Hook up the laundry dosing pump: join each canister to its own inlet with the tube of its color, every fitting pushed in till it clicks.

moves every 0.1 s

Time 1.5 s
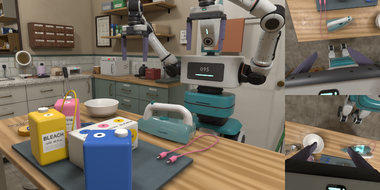C512 R489513530500600500580500440128e502467600 L566499482500600500420500560128e632467475

hold
R500497500 L500497500
R500490500e500491500 L500490500e500491500
R500482500e500482500 L500482500e500482500
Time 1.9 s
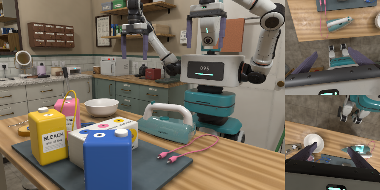C512 R489510529500600500580500440128e503466600 L566495482500600500420500560128e631465475

R500477500e500478500 L500477500e499478501
R500476500e501478499 L500476500e498479502
R500478500e501479499 L500478500e499479501
R500482500e499480501 L500482500e501480499
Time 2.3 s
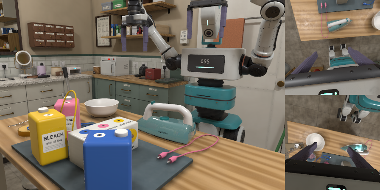C512 R489500530500600500580500440128e503456600 L566485482500600500420500560128e631455476

R500489500e498484502 L500490500e503484497
R500497500
hold
hold
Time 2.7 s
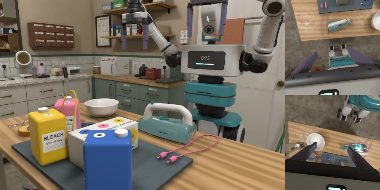C512 R489498530500600500580500440128e502452600 L566484482500600500420500560128e632451475

hold
hold
B504500505
B514500518
L500500498 B527501535
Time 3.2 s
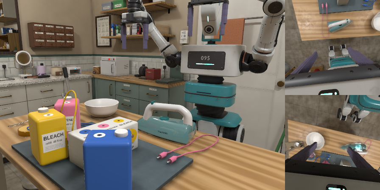C512 R488498526500600500581500442128e500452596 L566484481500600499419500558128e632451474

R499501496 B539502550
R500501495 B546502560
B548502561
B543502556
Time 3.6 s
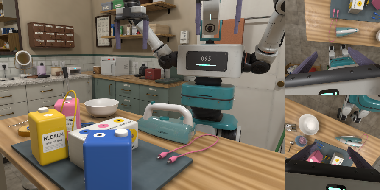C512 R487498489500600500590500456128e487452561 L571484458500600500410500544128e638451463

B534502544
B521501528
R500499503
R499499505
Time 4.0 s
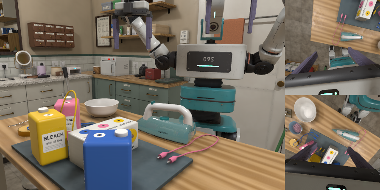C512 R489498469500600501594500465128e482452541 L576484446500600500406500535128e641452458

hold
R500500500
L499501498
hold
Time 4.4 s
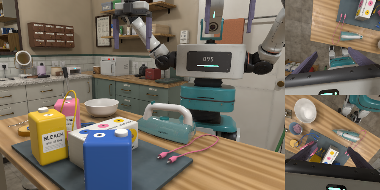C512 R489498471500600500594500465128e482452543 L576484447500600500406500535128e641451459

hold
hold
hold
hold
R500500500
